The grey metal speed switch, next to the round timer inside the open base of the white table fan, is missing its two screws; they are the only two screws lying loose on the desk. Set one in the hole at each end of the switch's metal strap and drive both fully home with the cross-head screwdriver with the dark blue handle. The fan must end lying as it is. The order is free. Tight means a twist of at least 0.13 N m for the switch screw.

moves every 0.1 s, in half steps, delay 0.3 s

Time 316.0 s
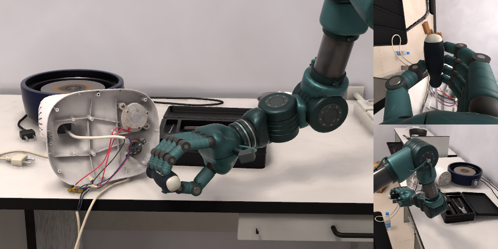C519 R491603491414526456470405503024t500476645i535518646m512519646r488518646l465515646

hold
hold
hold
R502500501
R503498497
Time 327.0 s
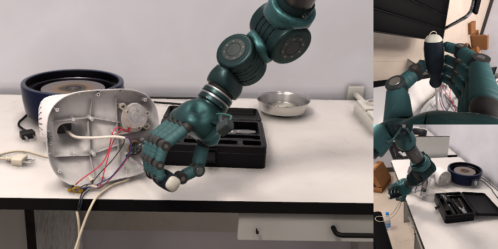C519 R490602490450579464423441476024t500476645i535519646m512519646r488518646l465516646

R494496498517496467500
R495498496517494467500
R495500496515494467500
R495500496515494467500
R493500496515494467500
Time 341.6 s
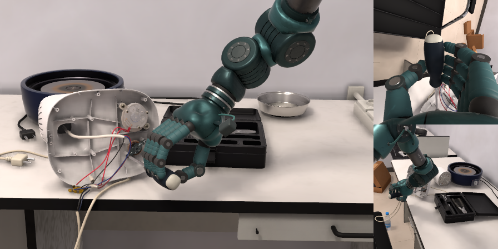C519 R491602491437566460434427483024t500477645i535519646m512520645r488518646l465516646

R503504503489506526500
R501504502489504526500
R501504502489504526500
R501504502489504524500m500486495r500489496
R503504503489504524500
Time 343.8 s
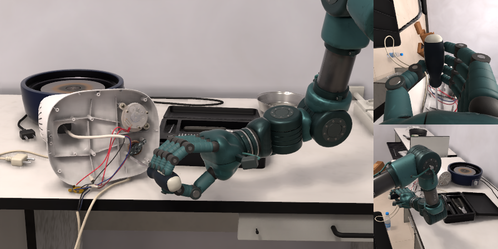C519 R492604491413523457473404505024t500477645i535519646m512520645r488518646l465516646

R498492499515494467500
R496494501515496467500
R496494499515496467500
R496494499515494467500
R496494499515494467500
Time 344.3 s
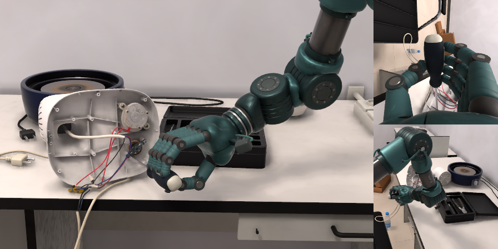C519 R491603491426553458446417490024t500477645i535519646m512520645r488518646l465516646

R494494498515494467500
R494494498515494467500
R494496498517494467500
R494496498517496467500
R494496498515496467500
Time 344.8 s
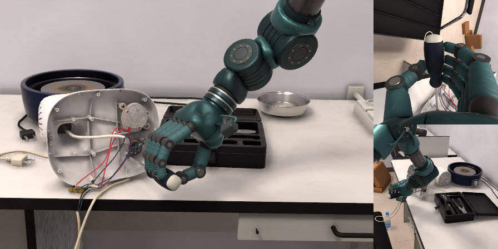C519 R491602491445575462427435478024t500477645i535519646m512520645r488518646l465516646

R494496498515494467500
R494496498515494467500
R493498496515494467500
R493498496515494467500
R492498498515494467500
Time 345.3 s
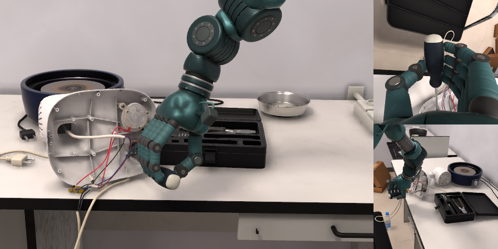C519 R490602491472592472413463467024t500477645i535519646m512520645r488518646l465516646

R494500498515496469500
R495500496517494467500
R495500496517494467500
R493502496515494467500
R493502496515494467500
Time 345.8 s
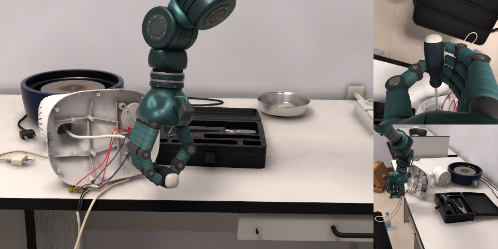C519 R489601490500599484408494460024t500477645i535519646m512520645r488518646l465516646

R493502496515494467500
R493502496515494469500
R497504497510496480500
hold
hold
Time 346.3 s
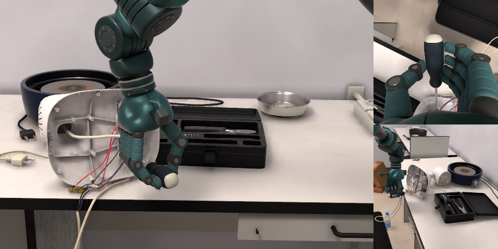C519 R488601490529596498413526457024t500477645i535519646m512520645r488518646l465516646

hold
R498498501
hold
hold
R499500502m500487496
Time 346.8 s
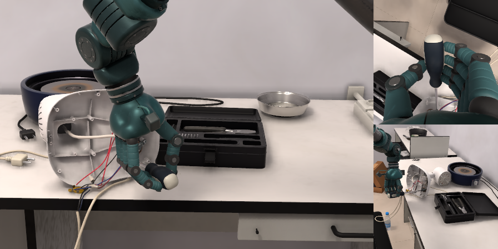C519 R488602489535594501416532457024t500477645i535519646m512520645r488518646l465516646

hold
R499500502
hold
hold
R502500501
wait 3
R499500502
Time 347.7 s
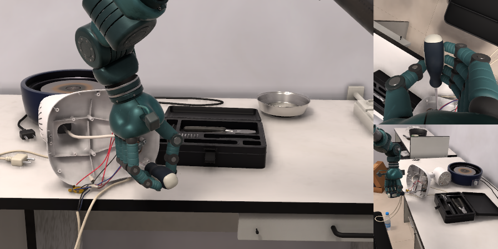C519 R488601490535594501416532457024t500477645i535519646m512520646r488518646l465516646

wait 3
R499500502
R499502504
hold
hold
R499500504498502506500
R499498504495502509500
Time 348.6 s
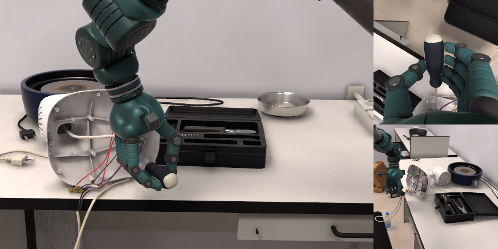C519 R488602490535594501416532457024t500477645i535519646m512520646r488518646l465516646

R501498504494502513500
R501498504493502517500
R503500505493504519500
R503498505491504518500
R503498505490504520500
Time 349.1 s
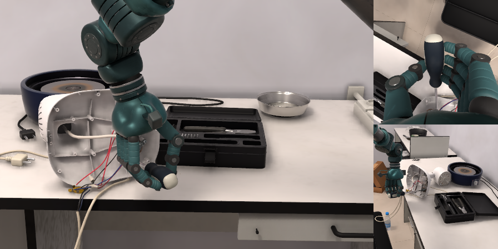C519 R488602490529596498413525457024t500477645i535519646m512520646r488518646l465516646

R503498505489504524500
R503500505489504526500
R503500505489504526500
R503500505489504526500
R503498505489504526500
